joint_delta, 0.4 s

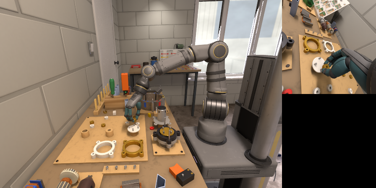R joints -67 -10 -66 116 21 42 -53, 449 52 72, -1 0 -100, 78 63 -1, 13, tips 13 26 104, 19 51 105, 5 52 105. Torso joints 427. Base. Camera 418 614 383, -1 -94 -33, -100 2 -3

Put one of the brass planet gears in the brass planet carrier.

R678281841625281540758487t501511497i500495499m500494498 B500500500
